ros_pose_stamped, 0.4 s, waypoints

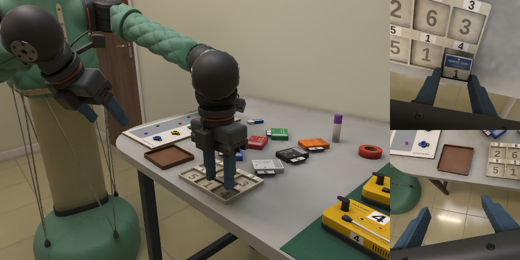R 843 45 969, -31 48 -82, 84 54 0, 80. L 999 220 847, 0 2 -100, 98 21 0, 42. Camera 1453 -57 1141, -84 42 -33, 46 88 -5
right_pose: {position: {x: 0.8426, y: 0.0447, z: 0.9692}, orientation: {x: -0.455, y: -0.838, z: -0.145, w: 0.265}}
right_gripper: {position: 0.0798}
left_pose: {position: {x: 0.9994, y: 0.2201, z: 0.8474}, orientation: {x: -0.627, y: -0.779, z: -0.007, w: 0.006}}
left_gripper: {position: 0.0421}

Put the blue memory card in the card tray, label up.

right_pose: {position: {x: 0.8427, y: 0.0442, z: 0.9703}, orientation: {x: -0.455, y: -0.838, z: -0.141, w: 0.264}}
left_pose: {position: {x: 0.9986, y: 0.2226, z: 0.8274}, orientation: {x: -0.632, y: -0.775, z: -0.009, w: 0.007}}
left_gripper: {position: 0.0287}
